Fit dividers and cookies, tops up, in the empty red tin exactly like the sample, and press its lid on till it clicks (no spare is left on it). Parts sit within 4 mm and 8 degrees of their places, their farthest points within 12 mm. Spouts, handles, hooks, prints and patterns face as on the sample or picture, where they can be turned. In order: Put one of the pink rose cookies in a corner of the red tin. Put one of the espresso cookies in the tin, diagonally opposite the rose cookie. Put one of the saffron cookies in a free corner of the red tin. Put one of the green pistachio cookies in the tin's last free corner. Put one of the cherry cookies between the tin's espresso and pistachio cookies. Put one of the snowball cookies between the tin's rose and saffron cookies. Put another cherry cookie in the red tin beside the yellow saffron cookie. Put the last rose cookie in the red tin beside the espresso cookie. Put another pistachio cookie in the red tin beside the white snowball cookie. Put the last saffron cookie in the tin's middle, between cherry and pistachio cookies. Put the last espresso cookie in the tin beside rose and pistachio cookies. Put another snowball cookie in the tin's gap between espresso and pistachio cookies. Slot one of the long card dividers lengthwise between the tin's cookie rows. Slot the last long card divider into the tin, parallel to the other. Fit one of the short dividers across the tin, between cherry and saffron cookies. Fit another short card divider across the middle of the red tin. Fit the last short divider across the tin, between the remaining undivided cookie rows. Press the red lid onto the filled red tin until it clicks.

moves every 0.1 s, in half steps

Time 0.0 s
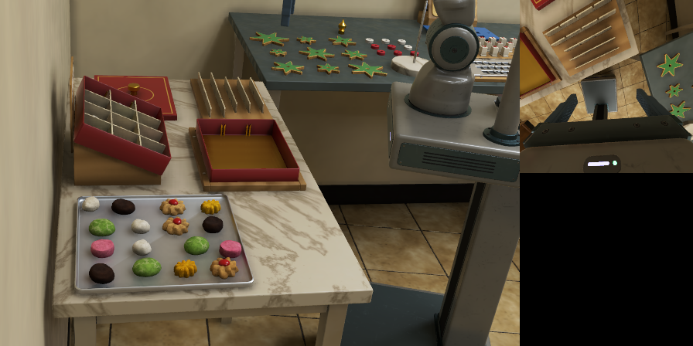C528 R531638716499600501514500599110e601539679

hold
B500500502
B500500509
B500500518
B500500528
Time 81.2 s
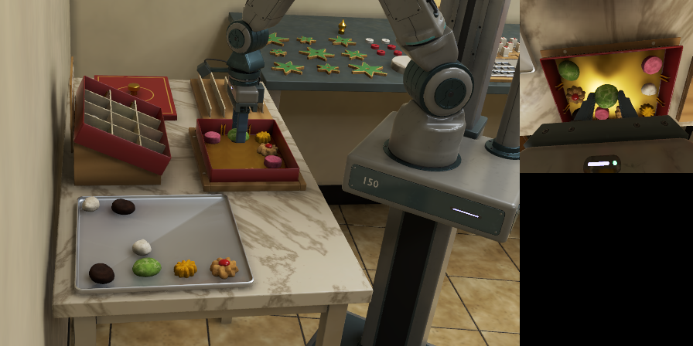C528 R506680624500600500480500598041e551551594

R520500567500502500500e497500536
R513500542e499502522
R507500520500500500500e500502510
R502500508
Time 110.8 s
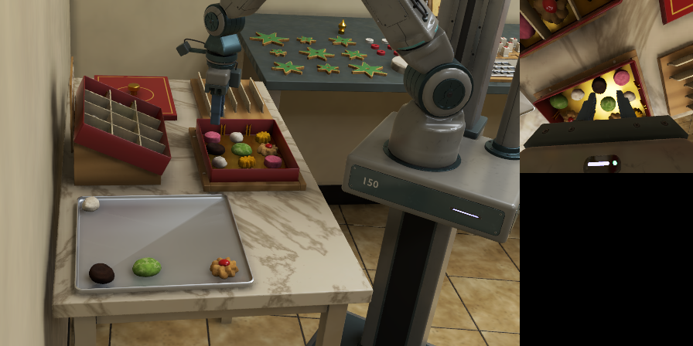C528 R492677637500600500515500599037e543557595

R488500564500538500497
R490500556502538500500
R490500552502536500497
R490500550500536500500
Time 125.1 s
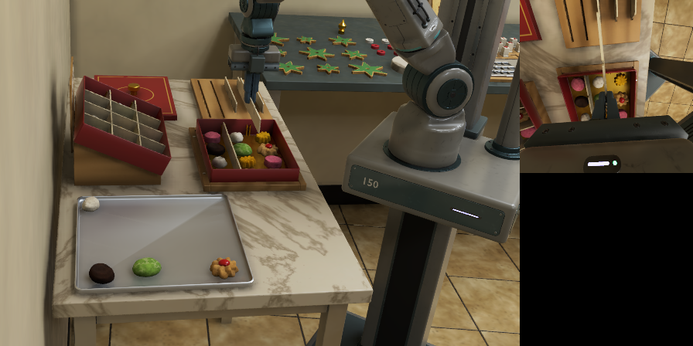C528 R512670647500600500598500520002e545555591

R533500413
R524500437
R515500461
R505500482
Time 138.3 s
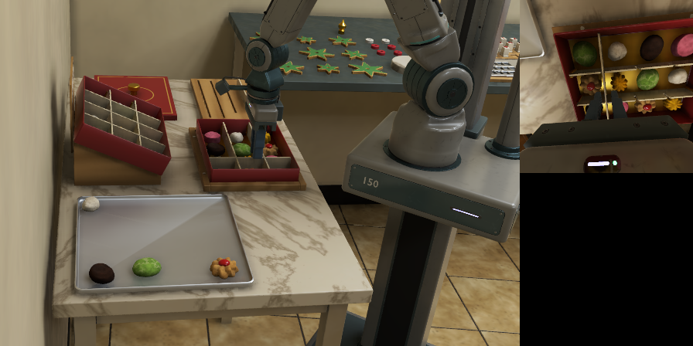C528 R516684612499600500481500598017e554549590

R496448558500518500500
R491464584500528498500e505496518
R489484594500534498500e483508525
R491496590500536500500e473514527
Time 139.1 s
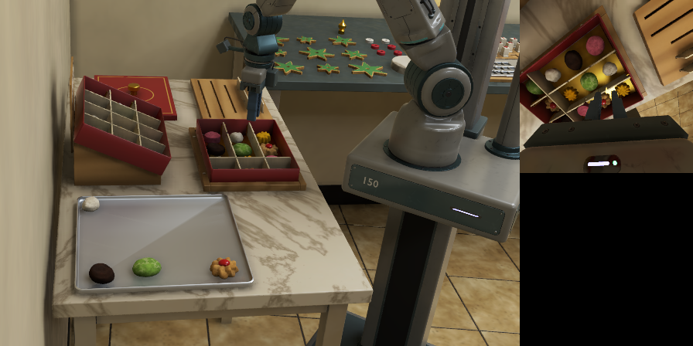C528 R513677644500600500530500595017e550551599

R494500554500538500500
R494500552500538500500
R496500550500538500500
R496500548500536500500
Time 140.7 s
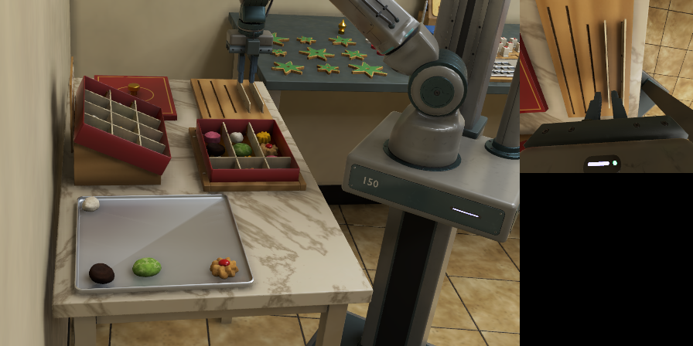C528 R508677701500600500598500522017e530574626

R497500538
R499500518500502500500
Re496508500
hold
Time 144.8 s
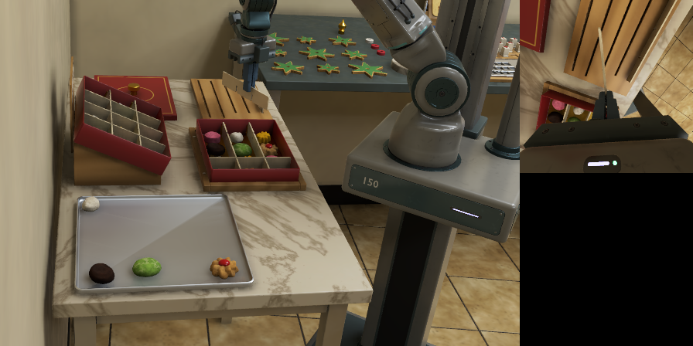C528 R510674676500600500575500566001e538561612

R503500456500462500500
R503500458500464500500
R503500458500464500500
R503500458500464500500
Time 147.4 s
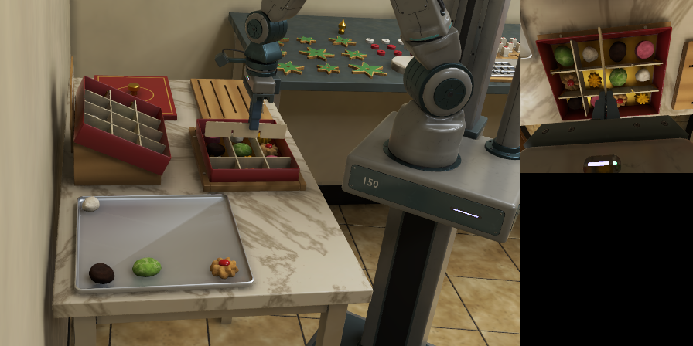C528 R513676626496600499480500598001e559546597

R502518502
R504514502
R506510500
R504512500502500498500
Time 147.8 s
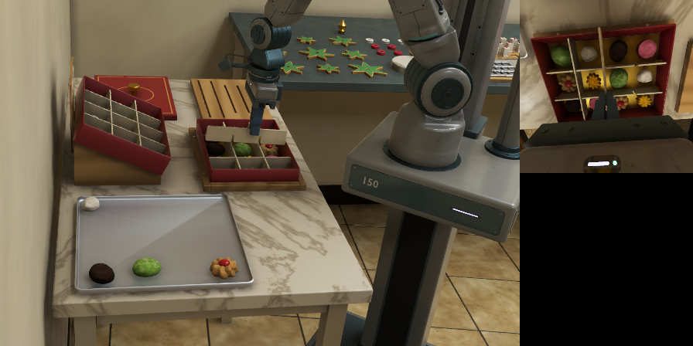C528 R514679626494600499480500598001e557547599

R500520500502500496500
R498528500502500492500
R496532500502500492500
R498536500502500494500
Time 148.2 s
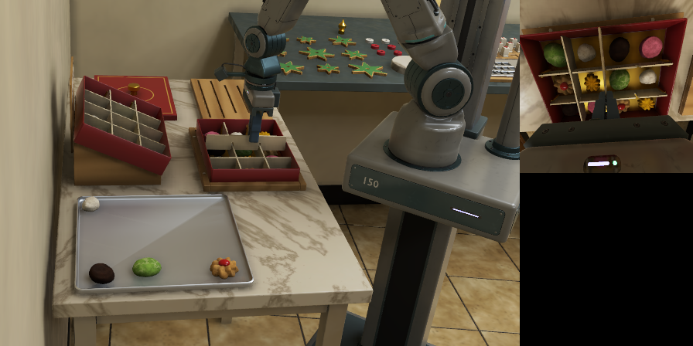C528 R514684626499600500480499598001e551550598

R498536500
R500524500
R500510500
hold
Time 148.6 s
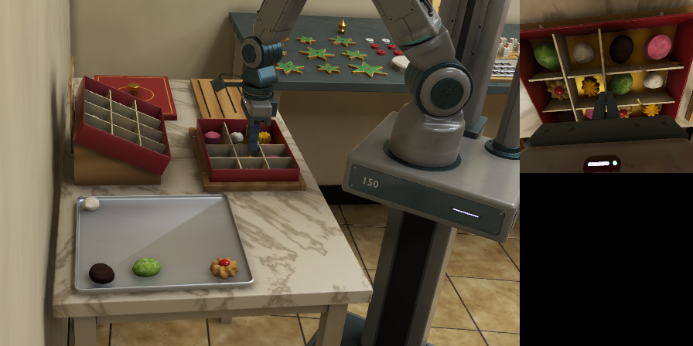C528 R514689626500600501480499598001e547553599

hold
R500502500500500500516
hold
R500498500
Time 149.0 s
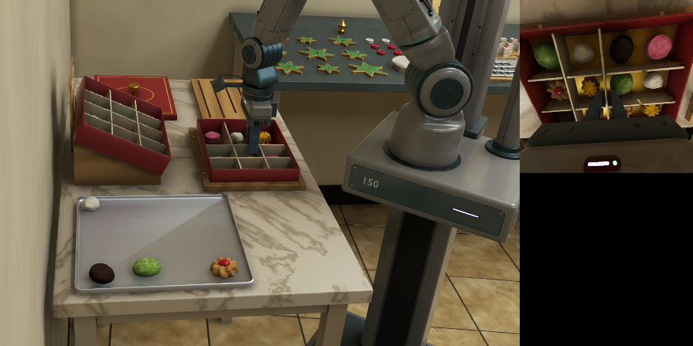C528 R513690626500600501480499598017e547553599

R500482500
R500466504500502500500e523484483
R501450524500510500500
R502444546500518500500
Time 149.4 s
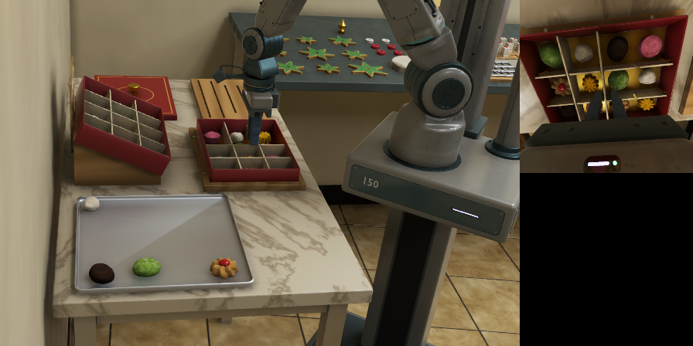C528 R514683628500600501483499599017e551551597

R500458570500528500500
R503480582500534500500
R501494578500536500500
R502498568500536500500
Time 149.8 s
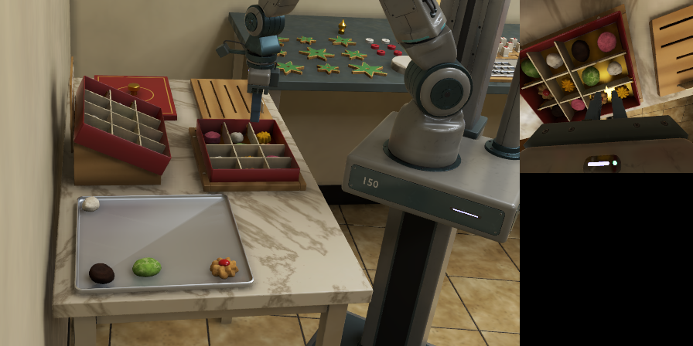C528 R514677644500600500506500600017e552550602

R502500558500536500500
R502500552500536500500
R502500546500536500500
R501500544500536500500
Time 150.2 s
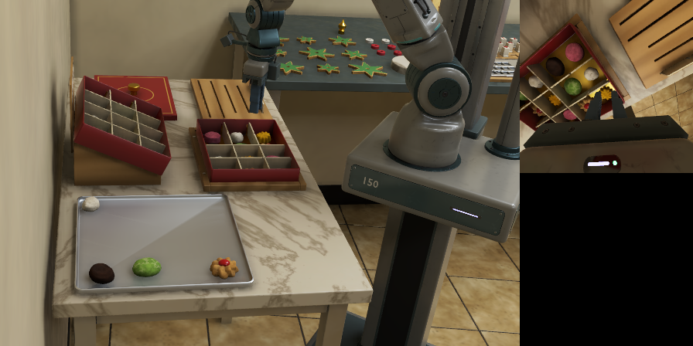C528 R515677655500600500533500594017e548553606

R501500542500536500500
R501500544500538500500
R501500542502538500500
R501500542502536500500
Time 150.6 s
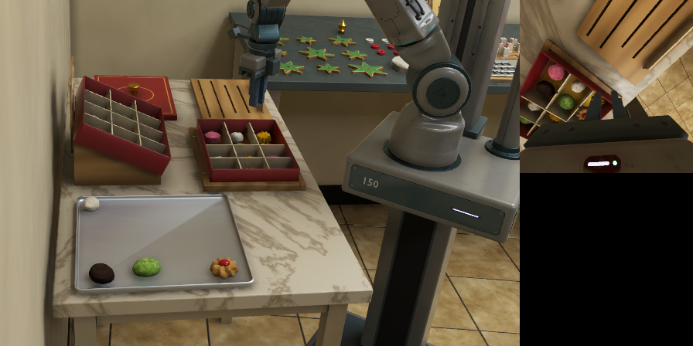C528 R515677665500600500557500582017e544556608

R501500542500536500500
R501500544500536500500
R502500546500536500500
R502500548500536500500e477524517
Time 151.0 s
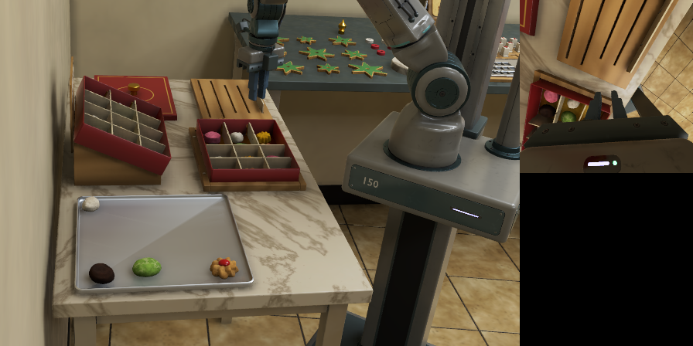C528 R515677674500600500577500564017e540560612

R502500552500536500500e475526519
R502500556500536500500
R502500566500536500500
R503500576500536500500
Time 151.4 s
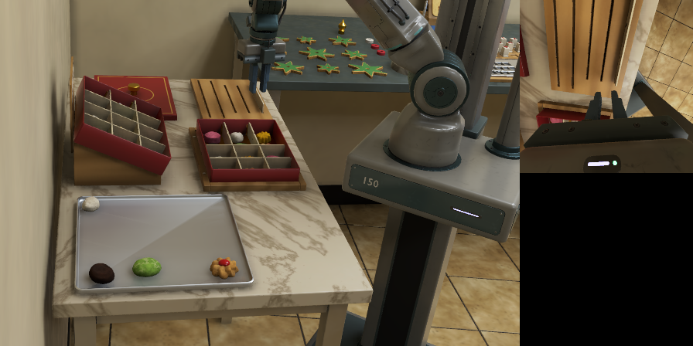C528 R516677686500600500591500540017e535566618

R503500586500532500500
R503500586502526500500
R502500566502518500500
R499500540500510502500
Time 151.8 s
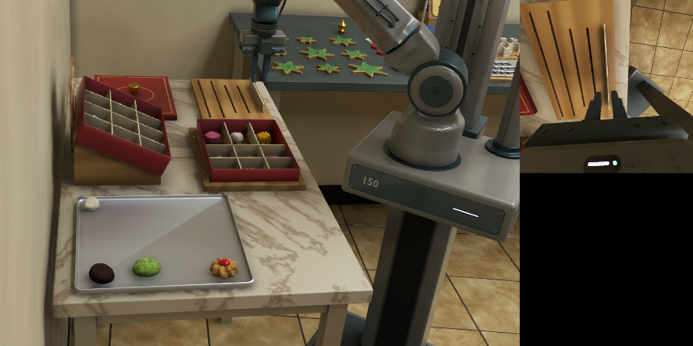C528 R517677703501600500598499521017e532574628

R501500518
R500500508
hold
hold
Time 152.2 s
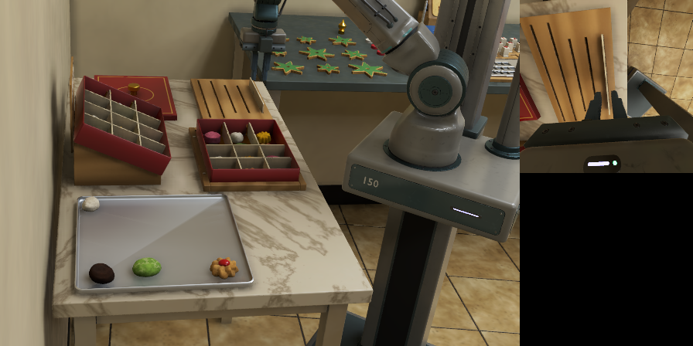C528 R517677706500600500598500520017e532575631

hold
R502512500
R502526500
R502540500
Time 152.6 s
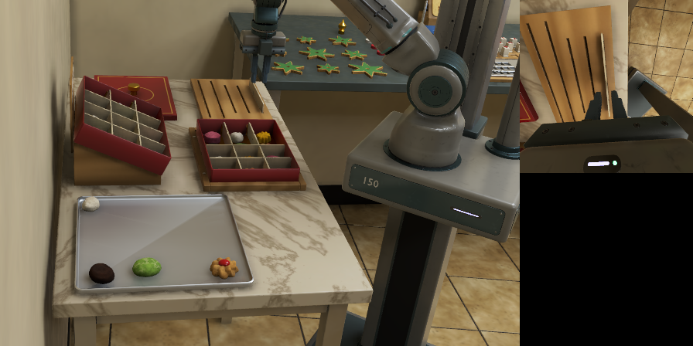C528 R517680706500600500598500520017e531576631

R500546500502500500500
R500540500
R500530500
R500516500
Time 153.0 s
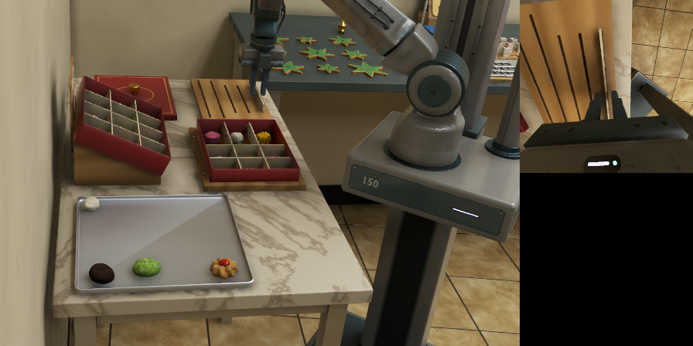C528 R517688706500600500598500520017e529580634

hold
hold
R500498500500500500492
hold
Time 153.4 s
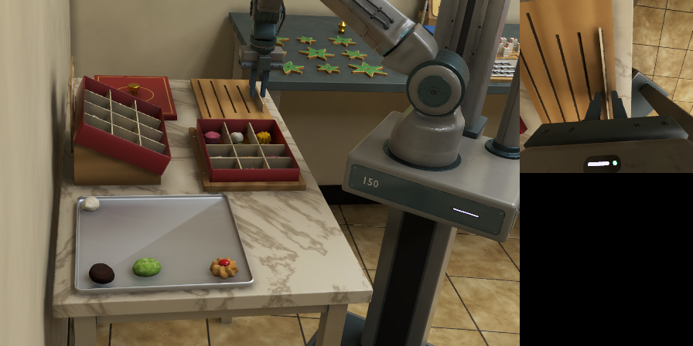C528 R517689706500600500598500520009e529580634

hold
R500500500500500500496
hold
R500500500500500500497
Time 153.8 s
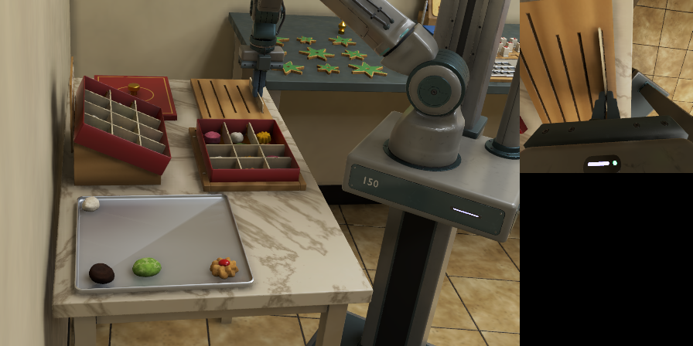C528 R517689706500600500598500520002e529580634

hold
hold
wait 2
R500484500
R500466498500498500500e504486486
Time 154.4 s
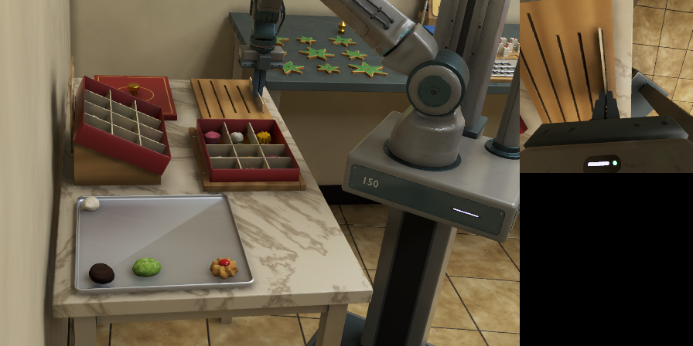C528 R517688706500600500598500520001e530580633

R500444486500490500500
R497432468500482500500
R496446448500474500500
R496470436498468498500
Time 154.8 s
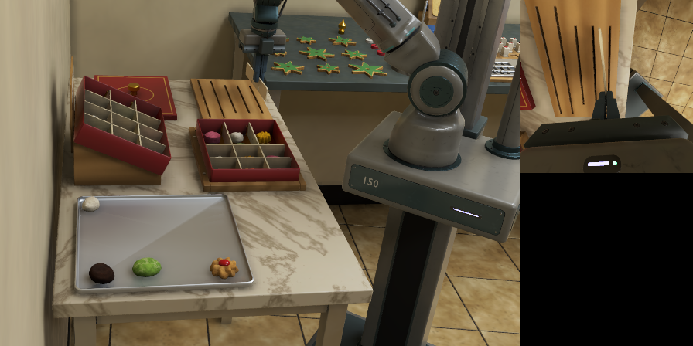C528 R516676700499600501595500532001e533571626

R494488438498464498500
R494494446500464500500
R496498452500464500500
R497500456500464500500
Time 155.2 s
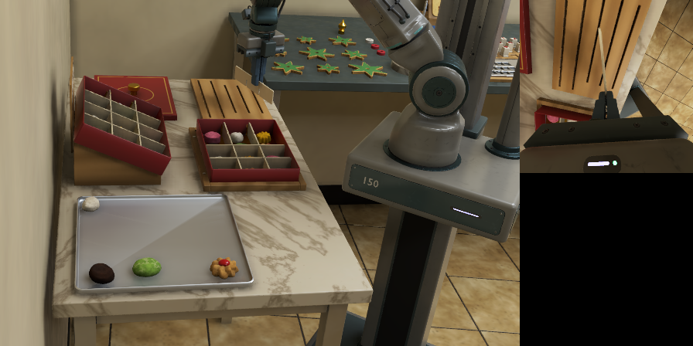C528 R515674688500600501583500556001e537564619

R497500460500464500500
R497500462500464500500
R497500464500464498500
R497500466498464498500
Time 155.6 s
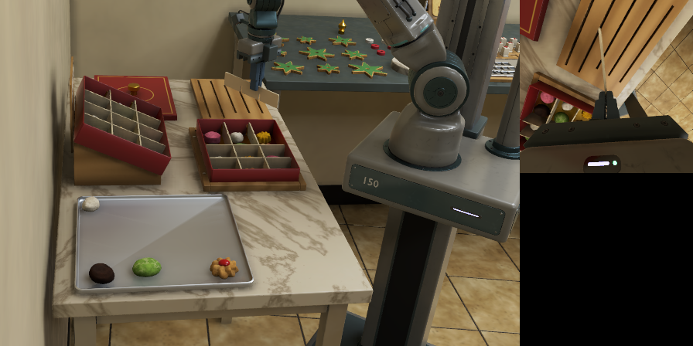C528 R514674679500600501565499576001e540560615

R497500466498464500500
R497498466500464502500
R497498464500464500500
R497500464500464500500e511490482
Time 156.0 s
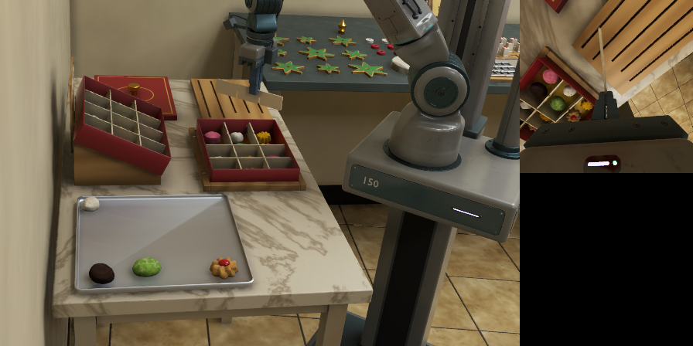C528 R513674672500600501542500591001e544557613

R497502462500464500500e511490482
R497500460500464500500
R497498458500464500500
R497500456500464500500
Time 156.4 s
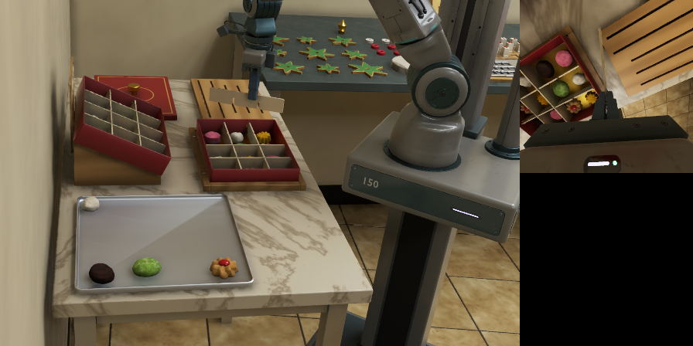C528 R513674664500600501516499599001e547554610

R494500448500464500500
R494500440500464500500
R494500430500466498500
R494500426500472498500
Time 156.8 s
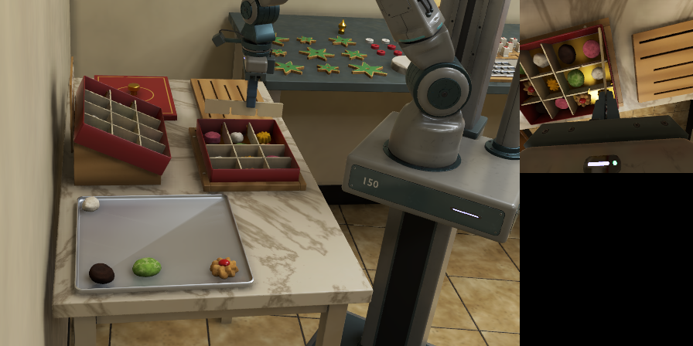C528 R511674651500600501489499599001e551551605

R494500438498482500500
R497500460498490500500
R499500482
R498500492500498500500
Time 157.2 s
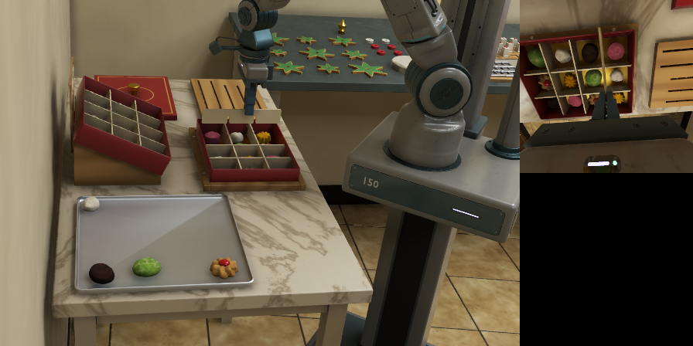C528 R510674641500600500480500598001e553549601

hold
hold
hold
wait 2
R502508500498500508500
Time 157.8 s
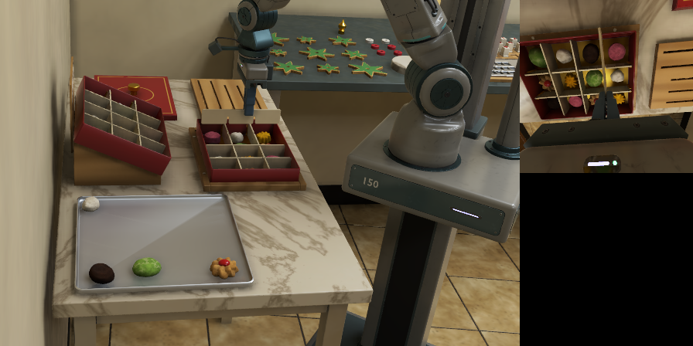C528 R510674641500600500480500598001e553549601

R504518502498500514500
R504520502
R502518500
R504514500
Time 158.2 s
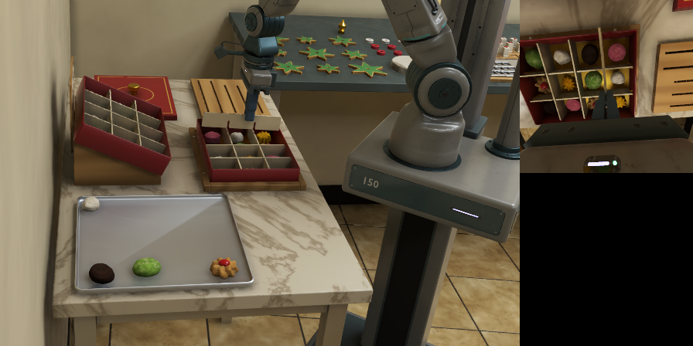C528 R511678641494600500480499598001e553549605

R506510502
R504512502
R500520500500500496500
R498528500502500492500
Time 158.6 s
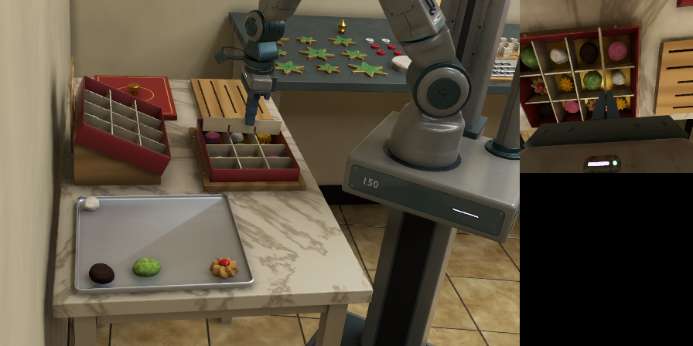C528 R511681641495600500480499598001e551551605

R498534498502500490500
R498536498502500494500
R500536500
R502524500
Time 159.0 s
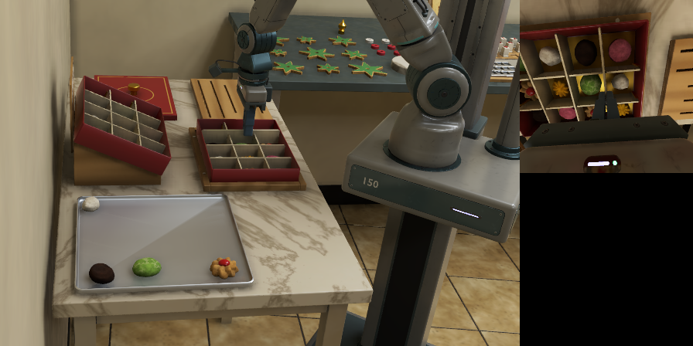C528 R511688641499600501480499598001e544556605

hold
hold
R500502500
R500502500500500498516
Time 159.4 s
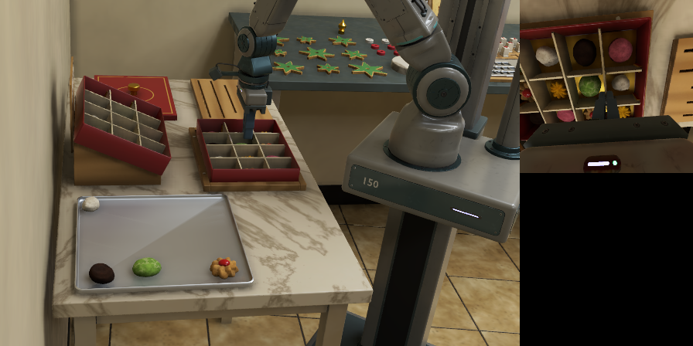C528 R511689641499600501480499598001e544556606

hold
R500498500500500500500
R500482500
R496464502
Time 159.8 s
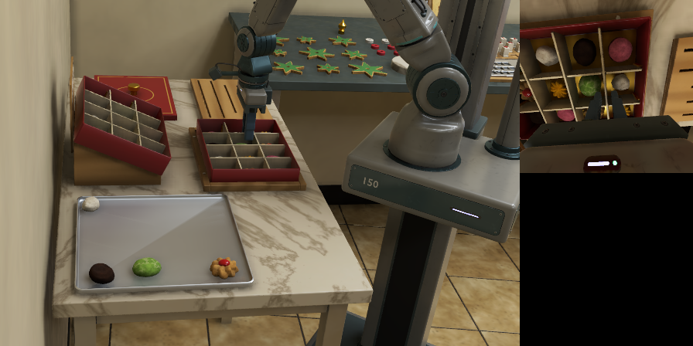C528 R511688641500600501480499598017e544556605

R475452517500500502500
R451450534498500504500
R430466552498500508500
R416484563498500510526
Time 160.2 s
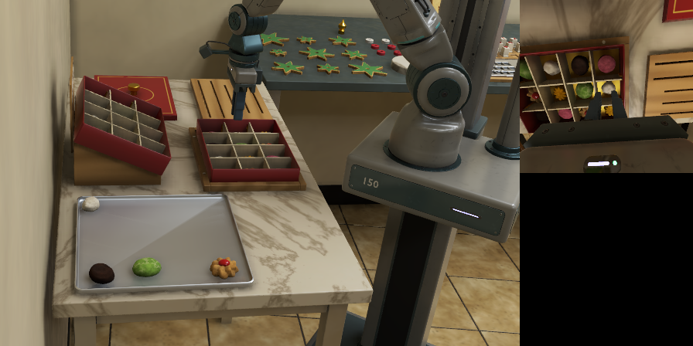C528 R502678648496600500480499598017e546554606

R408496565496500512500
R406500565497500516500e461540543
R406500565497500520500
R406500565497500520500
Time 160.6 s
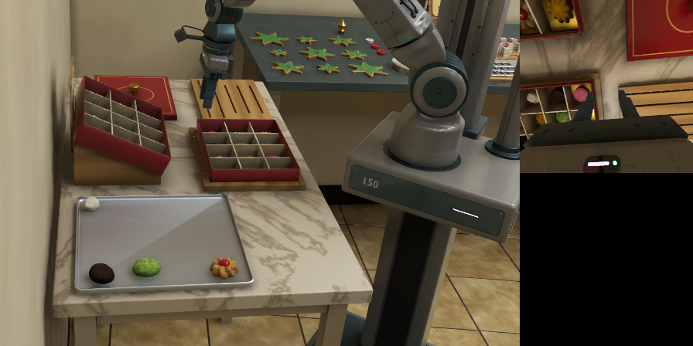C528 R482678662486599498480500598043e538563616

R404500565497500522500
R404500565497500522500
R404498565497500522500
R406498565497500520500
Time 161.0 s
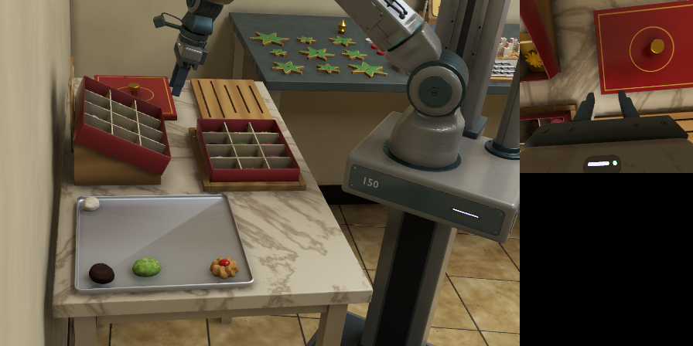C528 R462678676471596495480499598043e532573628

R406500565497500518500
R408500565496500514500
R412500563498500510500
R420500557498500508500
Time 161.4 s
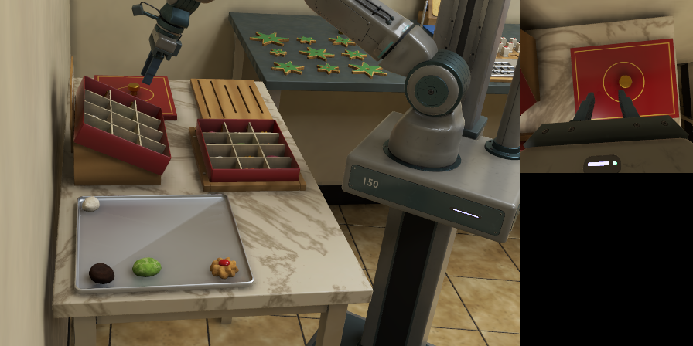C528 R443677690463592493480500598043e526591640

R441500540
R463500525500502504500
R480500513
R492500504
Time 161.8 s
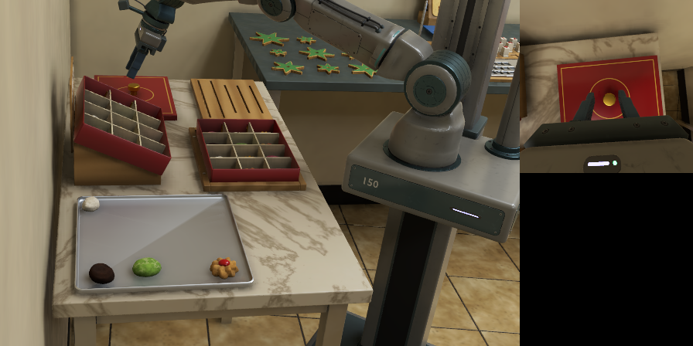C528 R434677697460591492480499598043e524605646

R498500502500500502500
hold
hold
hold
